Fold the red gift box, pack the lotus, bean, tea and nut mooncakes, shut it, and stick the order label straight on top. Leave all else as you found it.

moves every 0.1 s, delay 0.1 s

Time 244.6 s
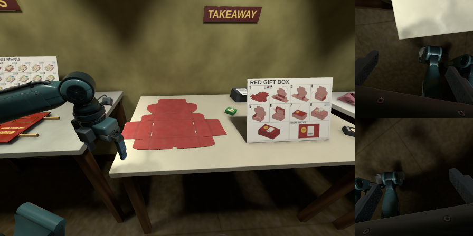C534 R616574283500600499596500471110e633531211 L445583320501600500596499471110e378540286 E517534

hold
B505502503
B517507512
B531513522
B540517528
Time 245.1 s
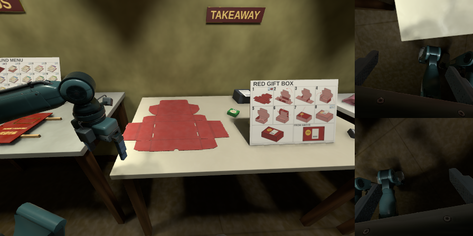C534 R616574283499600499596500471110e633531212 L445583320501600501596500471110e378540287 E517534

B539516526
B528511519
B512505509
hold
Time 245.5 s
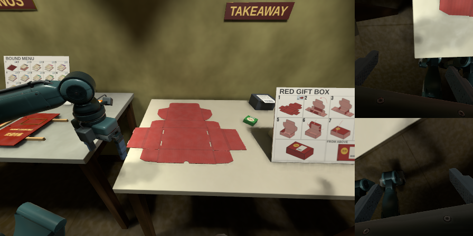C534 R616574283500600499596500471110e633530210 L445583320501600500596499471110e379539285 E517534

hold
hold
hold
hold
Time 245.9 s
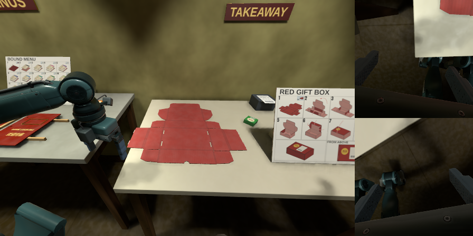C534 R616574283500600499596500471110e633531211 L445583320501600500596500471110e378540286 E517534

hold
L500500501
L500500503501501500500
L501500508503501499500
L502500514506502498500
L503500519509503498500
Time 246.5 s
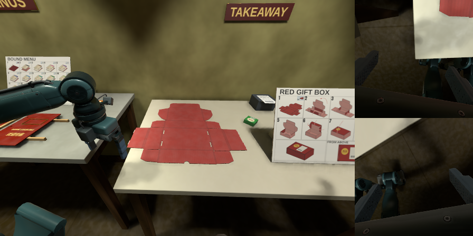C534 R616574283500600499596500471110e633531211 L445583322502600503595500470110e379540286 E517534

L503499525511505499500
L503498531513506499500
L502496535515507499500
L502493540518509499500
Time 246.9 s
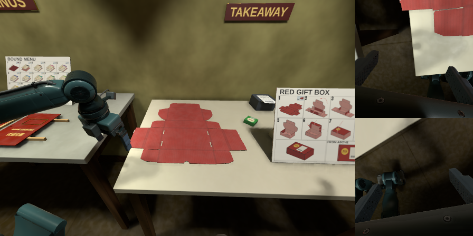C534 R616574283500600499596500471110e633531211 L446583334504598520593503463110e379540287 E517534

L502490544521510500500
L501486548523512503500
L500481550525513505500
L500476551527515507500e501499501
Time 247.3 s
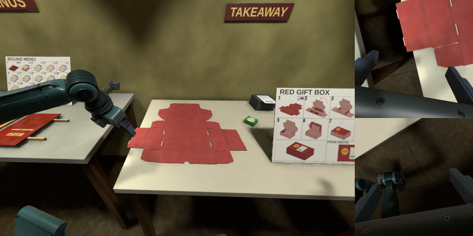C534 R616574283500600499596500471110e633531211 L447577353508587548586519452110e380540288 E517534

L499471552530517510500e501497500
L500466551531518514500
L501461547532518517500
L502458543533519521500
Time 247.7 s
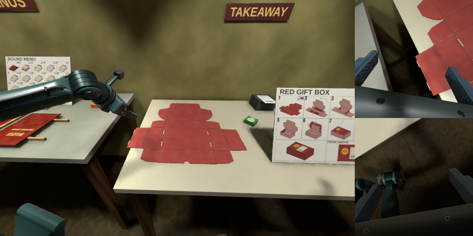C534 R616574283500600499596500471110e633531211 L447565375512562578567553448110e380539289 E517534

L504455538534520525500
L508454532535520530500
L512455524535520533500
L517458516534519536500
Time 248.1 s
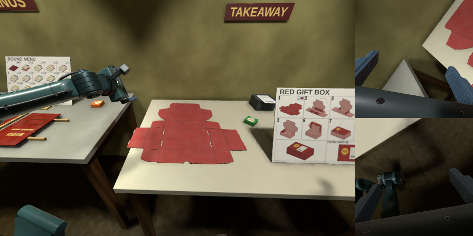C534 R616574283500600499596500471110e633531211 L450546390521523595524593472110e381540290 E517534

L523463509534519540500
L530470503535519543500
L535479497535520546500
L540489491536520549500
